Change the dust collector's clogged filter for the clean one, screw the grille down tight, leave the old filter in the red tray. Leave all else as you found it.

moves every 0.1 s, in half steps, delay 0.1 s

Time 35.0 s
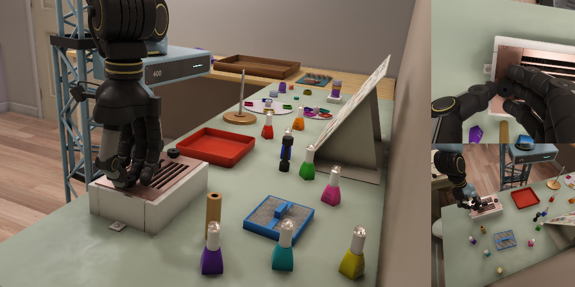C521 R465573404500600501516499599021t500480675i530513676m500524679r470511676e419424473

R502498500500400500500t500503499m500495499
R502500500500400500500t500500499m500501500
R500500502500426500500i500501500r500501500
R500500502500466500500t500499500i500502500m500501500r500502500
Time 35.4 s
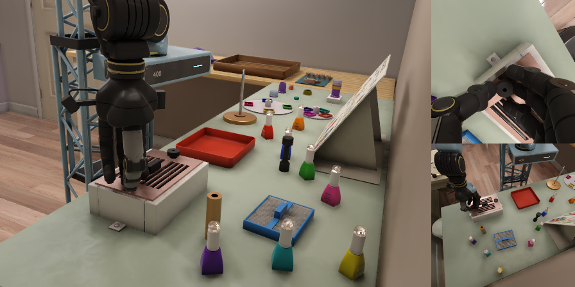C521 R466573404499600501450499587023t500478675i530513676m500525679r470511676e410429471

Rm500501500
Rt500498500i500503500m500503500r500503500
Rt500494500i500508501m500505500r500508501
Rt500491500i500510501m500504499r500512501
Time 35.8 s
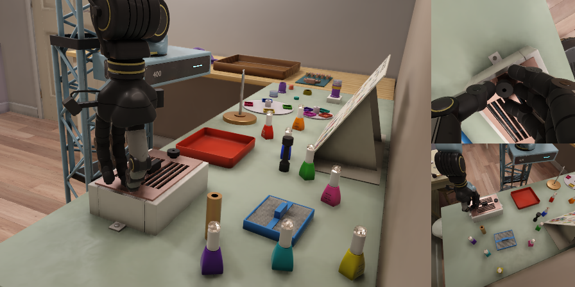C521 R466573404499600501447499585028t500476675i530517676m500527679r470515676e410429471

Rt500494500i500509501m500501499r500511502
Rt500498500i500506501m500499499r500508501
R500500500500526500500m500498500r500504501
R500500502500566500500t500501501
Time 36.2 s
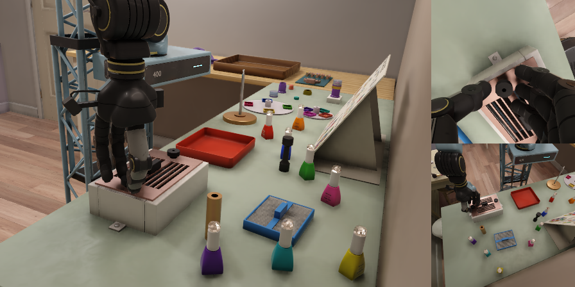C521 R466573404499600501454499589035t500470675i530526678m500528678r470526677e411429472

R500500502500592500500m500499500
R500500502500600500500
R500498502500600500500r500501500e539480509
R500498502500600500500
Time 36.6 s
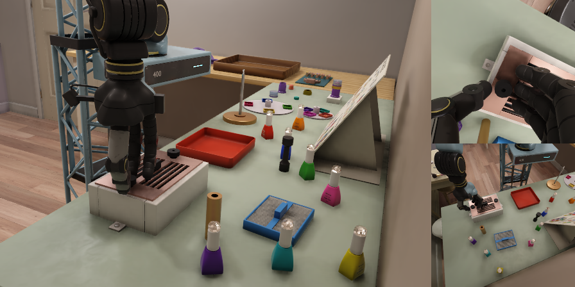C521 R466573404500600502524498597033t500471676i530526678m500527678r470526678e420424473

R500500502500600500500
R502500500500600500500
R500498500500600500500
R500498500498600500500
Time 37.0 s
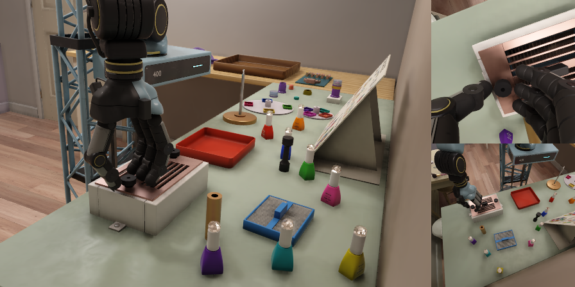C521 R465573404501600501584498555033t500471676i530527678m500527678r470527678e430420476

R500500500498598500500
R500500500500598500500
R500500500500600500500
R500498500500600500500
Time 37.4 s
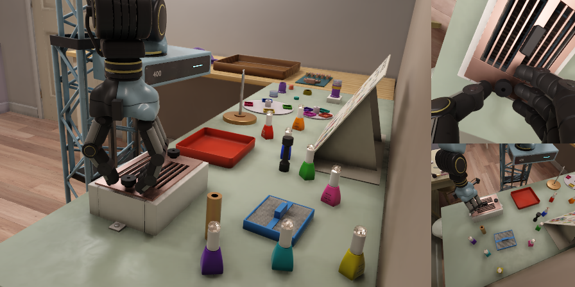C521 R465573404501600499599498483033t500471676i530527678m500527678r470527678e440417478

R500500500500600500500
R500500500500598500500
R500500500500598500500
R500500502500600500500
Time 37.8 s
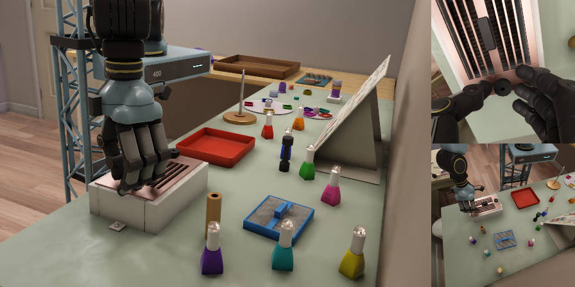C521 R465573404501600499561498420033t500471676i530527678m500527678r470527678e451416479

R500500500500600500500
R500500500500600500500
R500500500500600500500
R500500500498598500500
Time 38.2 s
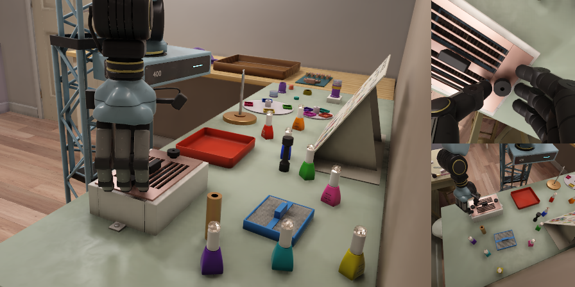C521 R465573404500600498489498401033t500471676i530527678m500527678r470527678e461417481

R500500500498598500500
R500500502500600500500e544506505
R500500502500600500500
R500500500500600500500
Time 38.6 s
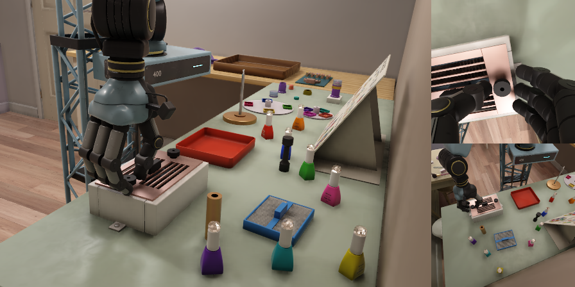C521 R465573404499600498424498434033t500471676i530527678m500527678r470527678e471418482

R502500500500600500500
R500500500500598500500
R500500500500598500500
R500500500500600500500
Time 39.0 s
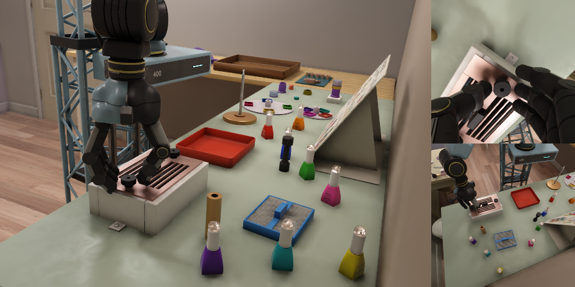C521 R465573404498600500400498503033t500471676i530527678m500527678r470527678e482421483

R502500500500600500500
R500502502500600500500
R500500500500600500500t500501500m500499500
R500500500500598500500t500505500i500497500m500496500r500497500
